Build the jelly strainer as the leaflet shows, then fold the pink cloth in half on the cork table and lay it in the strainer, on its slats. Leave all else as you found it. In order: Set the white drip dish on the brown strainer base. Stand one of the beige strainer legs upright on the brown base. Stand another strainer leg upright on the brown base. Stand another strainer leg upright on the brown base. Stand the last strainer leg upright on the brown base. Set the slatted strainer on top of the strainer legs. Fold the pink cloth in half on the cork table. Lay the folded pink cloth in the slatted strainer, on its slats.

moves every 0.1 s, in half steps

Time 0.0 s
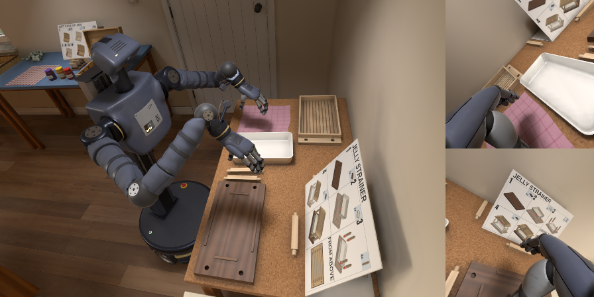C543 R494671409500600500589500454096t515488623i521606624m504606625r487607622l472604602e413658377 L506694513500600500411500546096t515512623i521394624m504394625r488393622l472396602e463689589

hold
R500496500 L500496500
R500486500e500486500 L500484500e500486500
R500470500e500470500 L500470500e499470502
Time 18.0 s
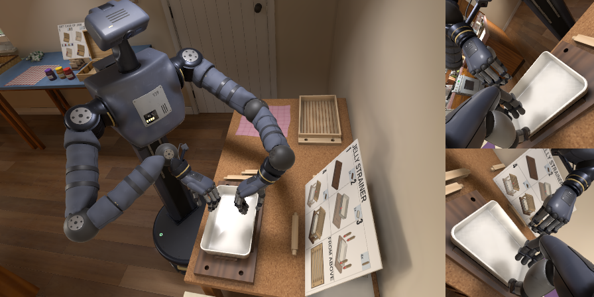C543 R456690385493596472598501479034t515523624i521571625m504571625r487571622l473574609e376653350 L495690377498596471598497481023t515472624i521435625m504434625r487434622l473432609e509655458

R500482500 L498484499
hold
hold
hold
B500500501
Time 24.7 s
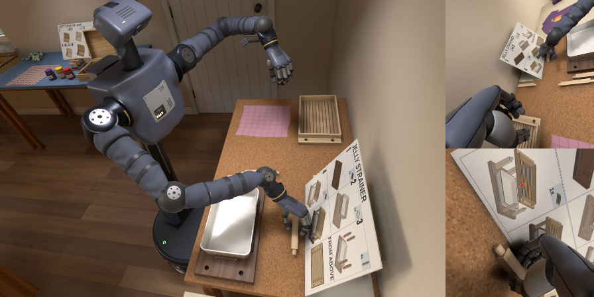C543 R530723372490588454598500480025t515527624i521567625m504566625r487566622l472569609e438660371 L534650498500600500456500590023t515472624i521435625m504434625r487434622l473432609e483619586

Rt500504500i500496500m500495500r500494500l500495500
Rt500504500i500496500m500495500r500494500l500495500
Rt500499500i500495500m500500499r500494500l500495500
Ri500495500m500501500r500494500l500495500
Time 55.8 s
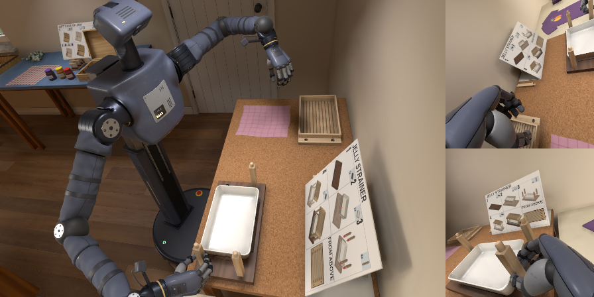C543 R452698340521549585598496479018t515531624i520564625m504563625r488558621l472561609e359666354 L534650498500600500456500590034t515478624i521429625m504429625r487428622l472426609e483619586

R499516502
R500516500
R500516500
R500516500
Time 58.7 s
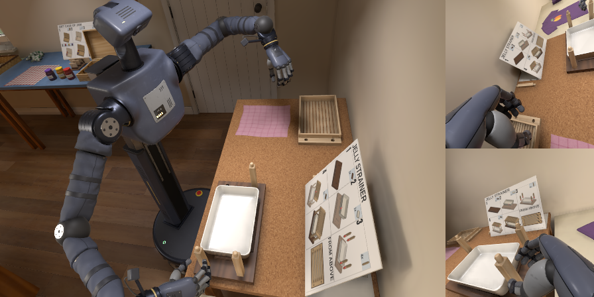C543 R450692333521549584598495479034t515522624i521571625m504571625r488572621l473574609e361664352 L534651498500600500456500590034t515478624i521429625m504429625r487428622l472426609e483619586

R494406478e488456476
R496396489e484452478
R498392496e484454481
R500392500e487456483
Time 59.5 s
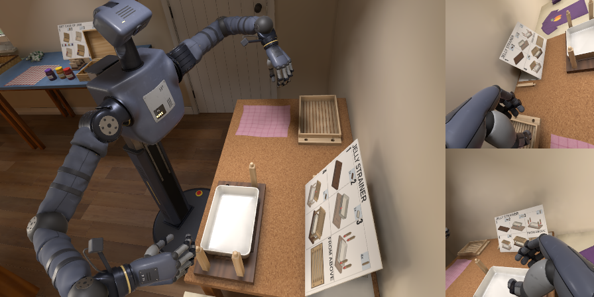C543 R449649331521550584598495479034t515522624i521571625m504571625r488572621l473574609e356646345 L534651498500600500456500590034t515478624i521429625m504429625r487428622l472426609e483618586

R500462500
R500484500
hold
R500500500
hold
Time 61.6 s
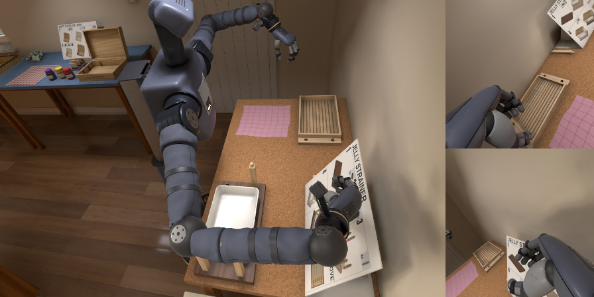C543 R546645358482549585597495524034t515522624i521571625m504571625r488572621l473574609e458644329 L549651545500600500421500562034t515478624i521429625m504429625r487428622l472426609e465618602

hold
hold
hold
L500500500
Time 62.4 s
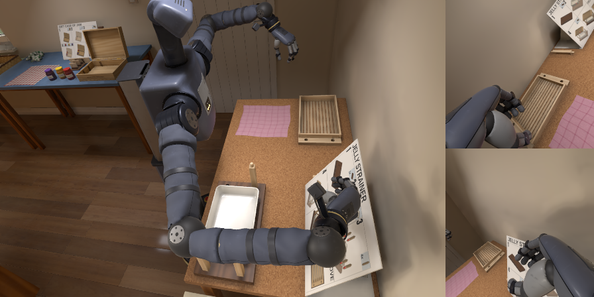C543 R546646358482550585597495524034t515522624i521571625m504571625r488572621l473574609e457644329 L549650545500600500421500562034t515478624i521429625m504429625r487428622l472426609e465618602

R490512530490494493500t500505499i500497499
R482520554485488487500t500502500i500499500
R475530578477482481500t500505499i500497499m500499499
R472540596471478476500t500499500i500501500m499500500
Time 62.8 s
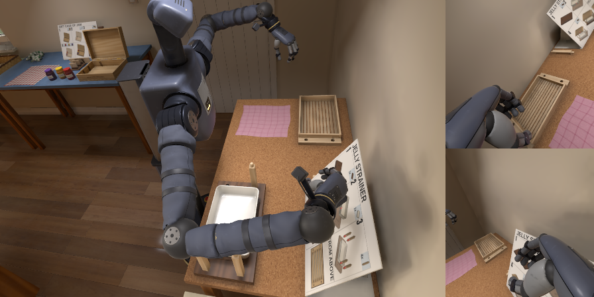C543 R541652371480563575593487536027t515526624i521568625m504569625r488570621l473572609e453645329 L549650545500600500421500562034t515478624i521429625m504429625r487428622l472426609e465618602

R473544604469476472500
R477546605467474471500t500498501m500500501e495512504
R481546603467474471500e509510504
R490546597467474471500e527516507
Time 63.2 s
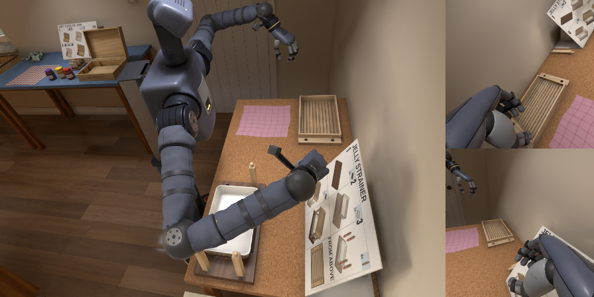C543 R536663393484583553580480557030t515524624i521569625m504569626r488570621l473572609e452648330 L549650545500600500421500562034t515478624i521429625m504429625r487428622l472426609e465618602

R500548594465474469500
R514548589465474469500
R524548582465474469500
R534550575465474469500
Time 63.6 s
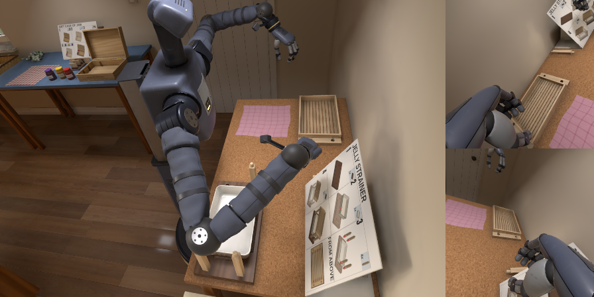C543 R540674411497596527561481577030t515525625i521569625m504569626r488570621l473572609e464656335 L549650545500600500421500562034t515478624i521429625m504429625r487428622l472426609e465619602

R543552569465474469500
R554550565465474469500
R564550557465474469500
R574552552465474469500
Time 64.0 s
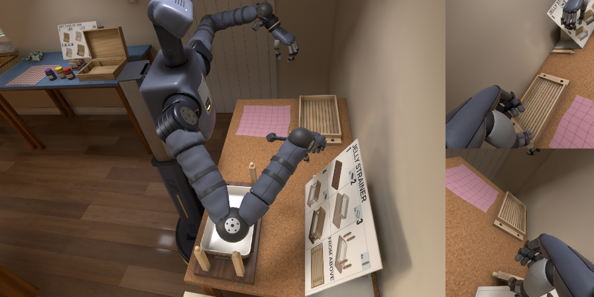C543 R553686424516599502541491591030t515525625i521569625m504569626r488570621l473572609e482665347 L549650545500600500421500562034t515478624i521429625m504429625r487428622l472426609e465619602

R582554548467474471500
R585554540466474472500
R583556532467476473500
R569558518475480477500
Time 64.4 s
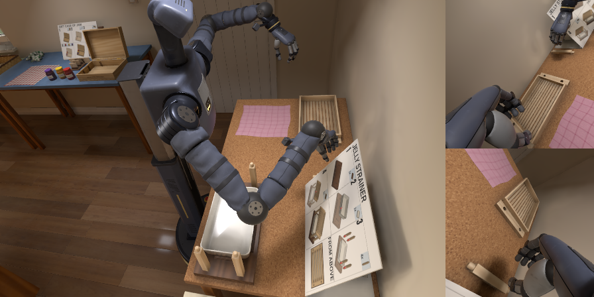C543 R572697432537591484522508597030t515525625i521569625m504569626r488570621l473572609e496668360 L549651545500600500421500562034t515478624i521429625m504429625r487428622l472426609e465619602

R548560503483486483500
R524556488490492490500
R505552479
R498540479500500497500
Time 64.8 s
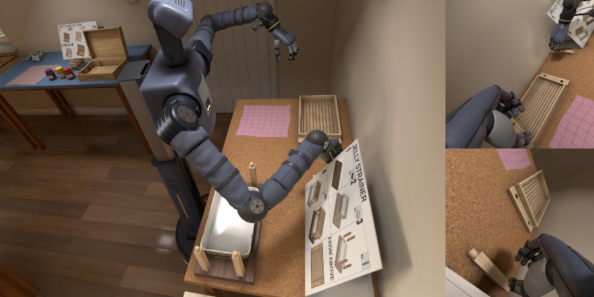C543 R577709430544588480518513598030t515525625i521569625m504569626r488570621l473572609e496670363 L549650545500600500421500562034t515478624i521429625m504429625r487428622l472426609e465619602

R496526485
R498512493
hold
hold
hold
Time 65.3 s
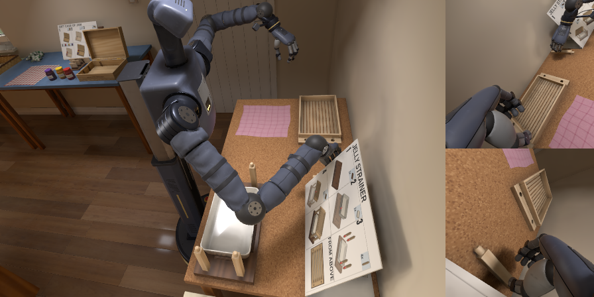C543 R576711429544587480518513598030t515525625i521569625m504569626r488570621l473572609e494671362 L549651545500600500421500562034t515478624i521429625m504429625r487428622l472426609e465619602

R499514494
R497528490
R497542490
R498546493
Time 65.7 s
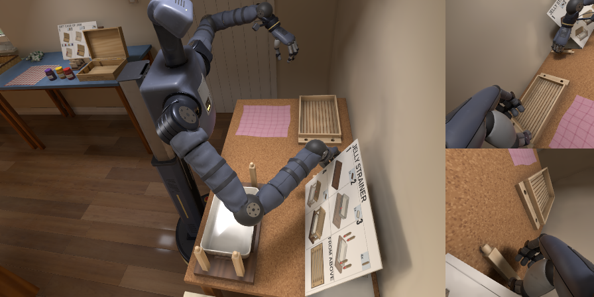C543 R576717427544587480518513598030t515525625i521569625m504569626r488570621l473572609e493673362 L549650545500600500421500562034t515478624i521429625m504429625r487428622l472426609e465619602

R498540499
R500526500
R500516500
R501508498
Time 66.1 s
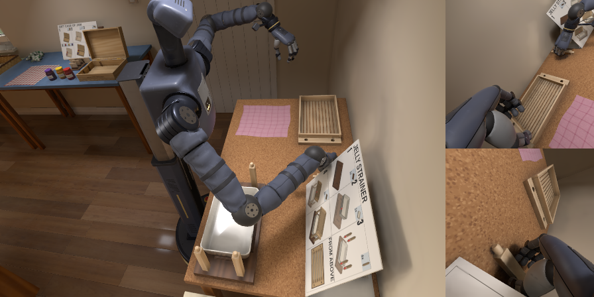C543 R576723427545587480518513597030t515525625i521569625m504569626r488570621l473572609e491675363 L549650545500600500421500562034t515478624i521429625m504429625r487428622l472426609e465619602

hold
Ri500500501
Rt500505500i500498501m500495500r500496500l500496500
Rt500506500i500497501m500494500l500495500
Rt500506500i500495500m500494500r500495500
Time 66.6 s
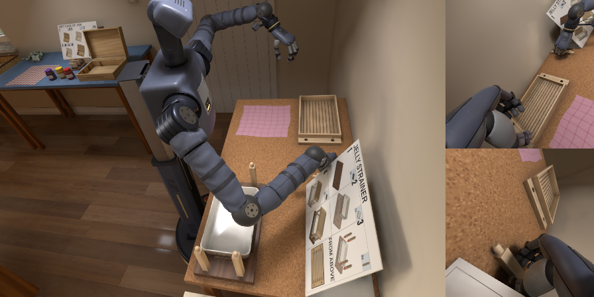C543 R576723427545587480518513598024t515528625i521568626m504565626r488567621l473569610e491675363 L549650545500600500421500562034t515478624i521429625m504429625r487428622l472426609e465619602

Rt500505500i500494500m500494500r500495500l500495500
Rt500500499i500493499m500499499r500495500l500495500
Rt500504499i500497499m500498499r500493500l500493500
Rt501513496i500494498m500496498
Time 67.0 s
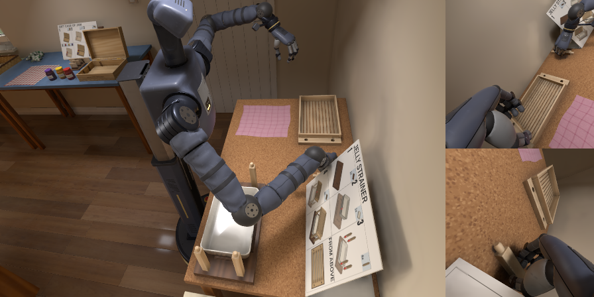C543 R576723427545587480518513598020t515528625i521564626m504563626r488561622l472562610e491675363 L549650545500600500421500562034t515478624i521429625m504429625r487428622l472426609e465619602

Rt502521494i500492497m500495498
Rt502522493i500490497m500494498
hold
Rr500497499
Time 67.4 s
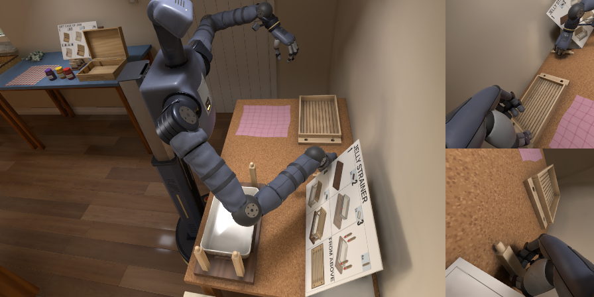C543 R576723427545587480518513597017t516531624i521564625m504563626r488558622l473559610e491675363 L549650545500600500421500562034t515478624i521429625m504429625r487428622l472426609e465619602

hold
Rt501519494
R500502497
R500494497
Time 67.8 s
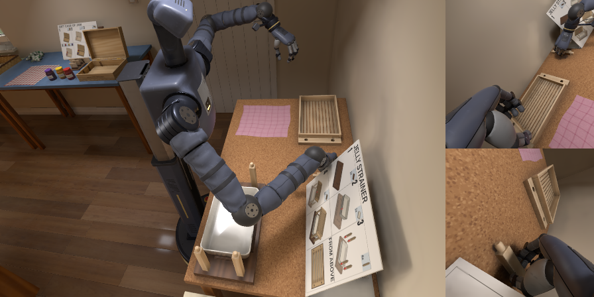C543 R576723427544587480518513597017t516531624i521564625m504563626r487558622l473559610e491675363 L549650545500600500421500562034t515478624i521429625m504429625r487428622l472426609e465619602

R500484500
R503458510t501516495i499491498
R503434517t500513496i499492498m501495498
R504412525499500502500
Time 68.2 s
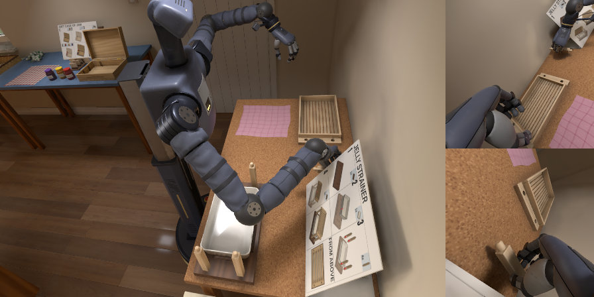C543 R576712429544587480518513597017t516531624i520564626m504563626r487557622l473559610e493673363 L549650545500600500421500562034t515478624i521429625m504429625r487428622l472426609e465619602

R501400528496498505500
R494392525492498507500t500514495i500491497
R484392518490496510500
R472394511485494517500
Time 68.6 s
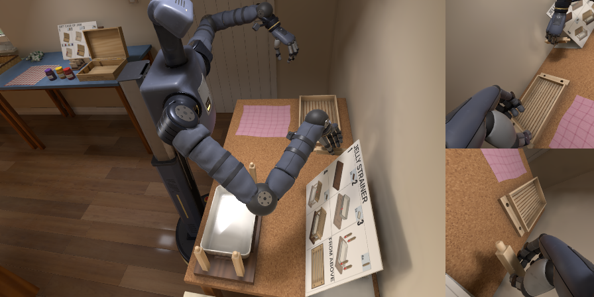C543 R574689434539589476514520597017t516531624i521564625m504563626r487557622l473559610e503665365 L549651545500600500421500562034t515478624i521429625m504429625r487428622l472426609e465619602

R462398504479492522500t500517495i500491497m500494498
R452406502473492527500t500519494i500490497
R443416503469490532500i500489497
R438430504465488534500e553416529
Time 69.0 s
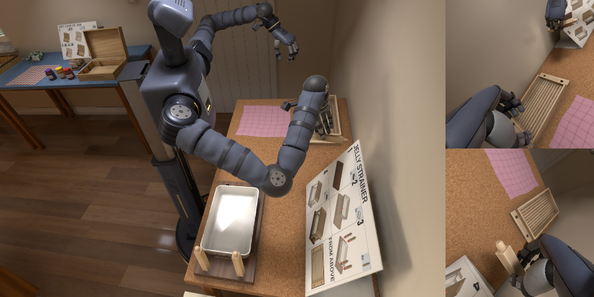C543 R562670434524588459501542591017t516531624i521564626m504563626r487557622l473559610e515651370 L549650545500600500421500562034t515478624i521429625m504429625r487428622l472426609e465619602

R436442503464488536500r501497499e548400523
R434452501463488537500e539402524
R434460501464488538500e532418531
R434466501464490538500e525428531
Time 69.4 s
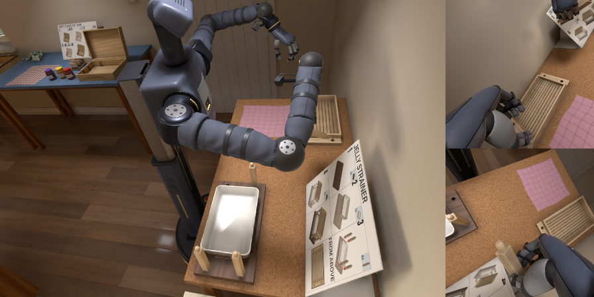C543 R547659433507577437479563575017t516531624i521564626m504563626r488558622l473559610e523631375 L549651545500600500421500562034t515478624i521429625m504429625r487428622l472426609e465618602

R433472503463490537500e521424533
R433478503464488536500e517418535 Le499500502
R432484502466488537500e512418538
R428488499467488538500e507430538
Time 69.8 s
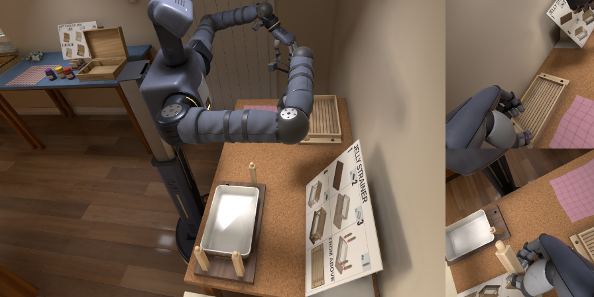C543 R532654432496558418455572553017t516531624i521564626m504563626r488558622l473559610e527614383 L549650545500600500421500562034t515478624i521429625m504429625r487428622l472426609e465618602

R424492499473488540500e504444535
R416496500485486541500e499452524
R407500498495484544500e497458518
R398506494503484547500e496468512
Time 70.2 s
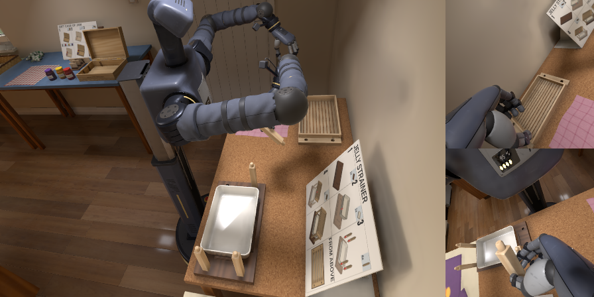C543 R513653431492546412429559538017t516531624i521564626m504563626r488558622l473559610e527603389 L549651545500600500421500562034t515478624i521429625m504429625r487428622l472426609e465618602

R392516495507484548500e502504504
R394530496509484549500e509542504
R398542497510484547500e512566507
R404556496510486544500e512580511
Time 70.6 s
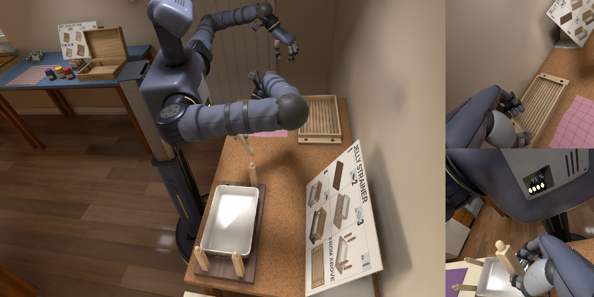C543 R490659429487547413409530529017t516531624i521564626m504563626r488558622l473559610e528609391 L549650545500600500421500562034t515478624i521429625m504429625r487428622l472426609e465618602

R411568496508488540500e510590517
R424582499507490535500e503608517
R438592499507492528500e494614515
R454598498505494521500m500493497r500496498e489596514
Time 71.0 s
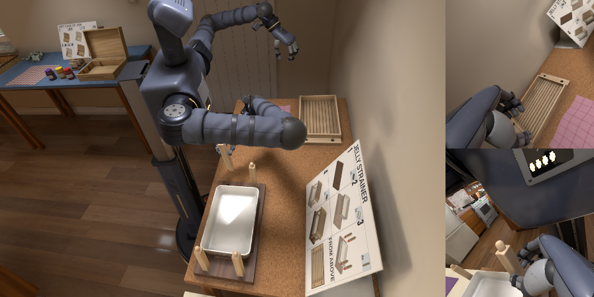C543 R475678429483547413403506522017t516531624i521564626m504563626r488558622l473559610e529631395 L549650545500600500421500562034t515478624i521429625m504429625r487428622l472426609e465618602

R470594497503496512500
R483580500502498507500
R490562500502498504500
R496540499
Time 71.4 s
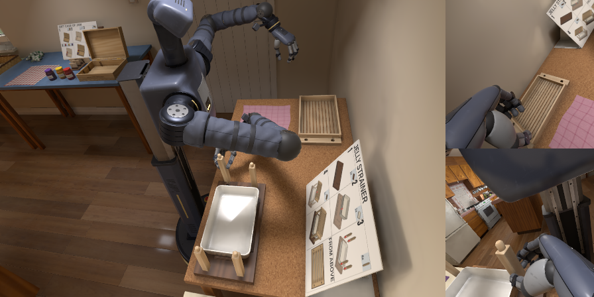C543 R471694428482546413402500520017t516531624i521564626m504562626r488557621l473559610e526645398 L549651545500600500421500562034t515478624i521429625m504429625r487428622l472426609e465618602

R498522499
R500510500t500515496i499491497m500494498r500497499
Rt500512496i499492497m500495498
hold
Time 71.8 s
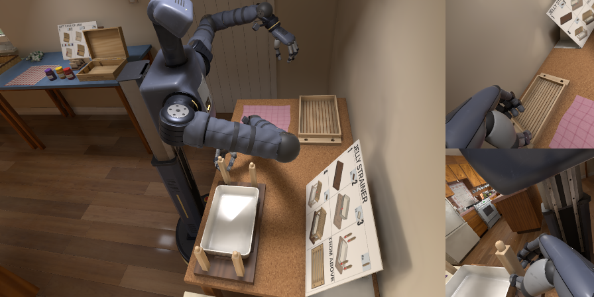C543 R471696428482547413402500520017t516531624i520564625m504562626r487557621l473559610e525647398 L549650545500600500421500562034t515478624i521429625m504429625r487428622l472426609e465618602

Rt500513496
R500500500502502501500i500493498
R498502499503504502500
R500504497506506505500
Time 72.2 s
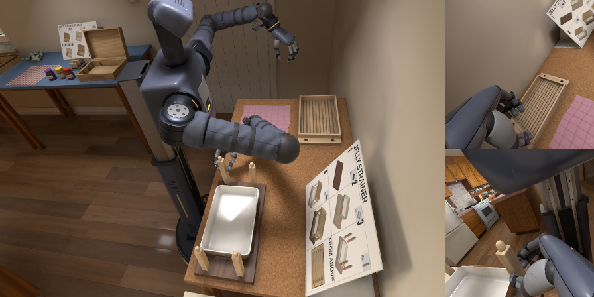C543 R471696428480548415403499522017t516530624i520564625m504562625r487556621l473559610e525647397 L549651545500600500421500562034t515478624i521429625m504429625r487428622l472426609e465618602

R498508496508508503500
R498514496508508503500
R500516497
R500518500502502501500
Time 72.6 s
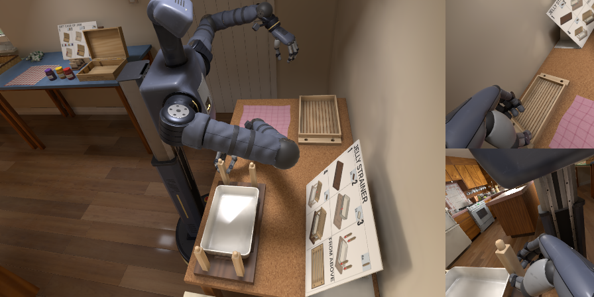C543 R471699428475551418404495527017t517531624i521564625m504562625r487556621l473559610e524649393 L549650545500600500421500562034t515478624i521429625m504429625r487428622l472426609e465618602

R500522500t498515496i500492498
R501522498t498517495i500491497
R501518498t498519494i500489497m501495498
R501514498
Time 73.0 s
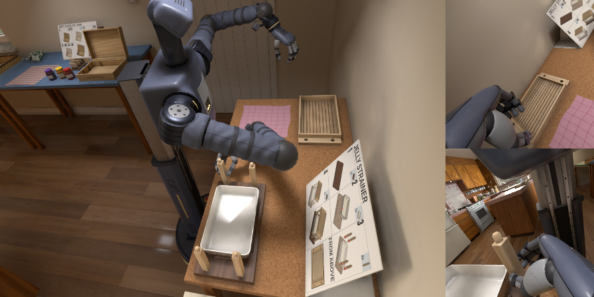C543 R470703428474551418404495527017t517531624i521564625m504562625r487556621l473559610e523651393 L549651545500600500421500562034t515478624i521429625m504429625r487428622l472426609e465618602

hold
Rm500494498r501497499
R501504498
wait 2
R501498498e503494502
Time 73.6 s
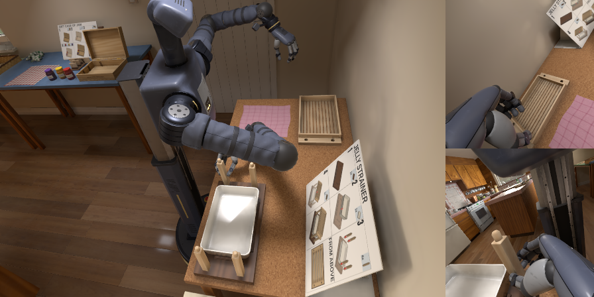C543 R471703428474551418404495527017t517531624i522564625m504562625r488556621l473559610e523651393 L549651545500600500421500562034t515478624i521429625m504429625r487428622l472426609e465618602

R501490498t497518494e506488502
R501486498
R500484500t497512497i499492498m500496499
hold
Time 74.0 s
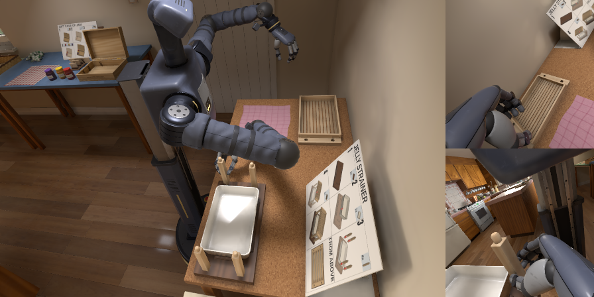C543 R471700428475551418404495527017t515530625i521563625m504562626r488557622l473559610e524649393 L549650545500600500421500562034t515478624i521429625m504429625r487428622l472426609e465619602

Rt498513496i499493498r500497498
Rt499514496
hold
hold
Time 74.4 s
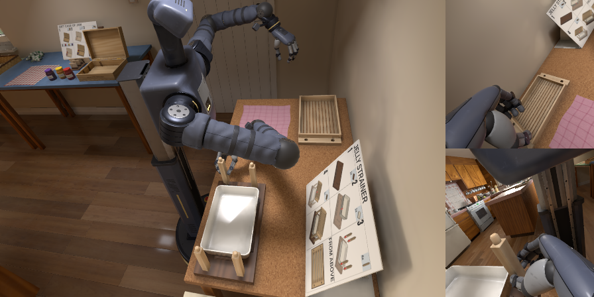C543 R471700428475551418404495527018t514530625i520563625m504562626r488557621l473559610e524649393 L549650545500600500421500562034t515478624i521429625m504429625r487428622l472426609e465619602

R498502499501502498500
R498506499502504497500
R500512500
R500514500501502498500
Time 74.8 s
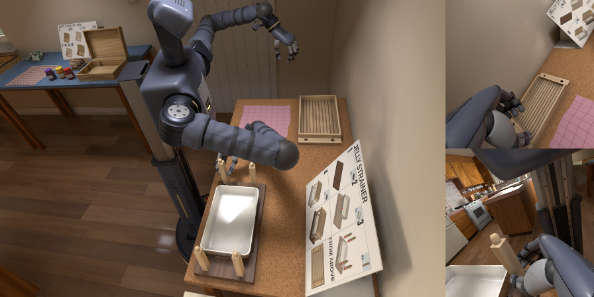C543 R471702428474552419404496529018t514530625i520563625m504562626r488557621l473559610e524650392 L549650545500600500421500562034t515478624i521429625m504429625r487428622l472426609e465619602

R500516500
R500518500
R500520500t500516495i500493498m501495498
R501520498t501518494i500491497
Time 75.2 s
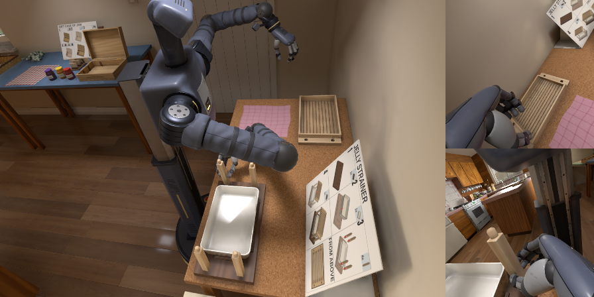C543 R471706428474553419404497529017t515531624i521563625m504562626r488556620l473559610e523651393 L549650545500600500421500562034t515478624i521429625m504429625r487428622l472426609e465619602

R501516498t501520494i500490497
R500512500t500519494m500494497r500501501
R500508500t499518494
Rm500493497
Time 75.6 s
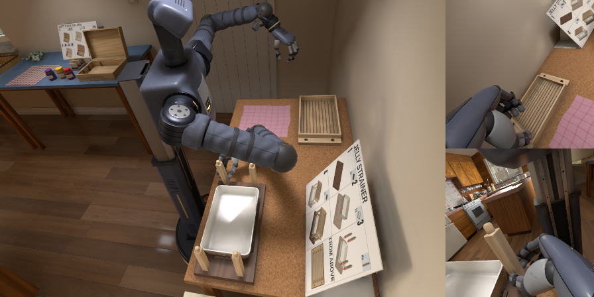C543 R471707428474553419404497529017t516532624i521564626m505563626r488555621l473559610e522653393 L549651545500600500421500562034t515478624i521429625m504429625r487428622l472426609e465619602

hold
hold
R500498500
R500492500
R501486498t499515495i499491497m500494498
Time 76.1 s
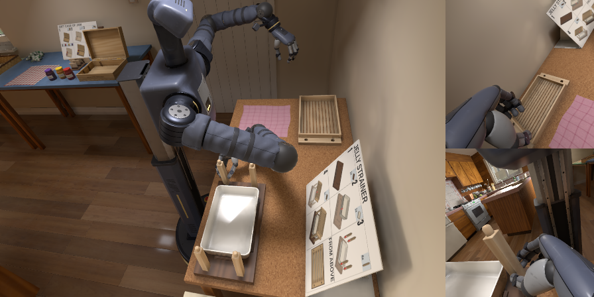C543 R471706428474553419404497529017t514532624i521564626m505563626r488556621l473559610e523652393 L549651545500600500421500562034t515478624i521429625m504429625r487428622l472426609e465619602

R501486498t500511497i500492498
R498490499
hold
hold
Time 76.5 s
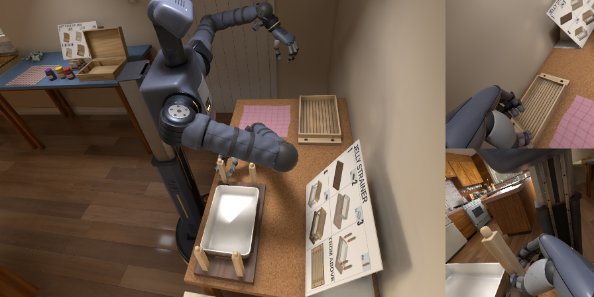C543 R471705428474553419404497529017t514531624i521563626m504563626r488556621l473559610e523651392 L549650545500600500421500562034t515478624i521429625m504429625r487428622l472426609e465619602

Rt501513497i499493498
R500502500498502499500
R502504501496504499500
R503506502493506500500
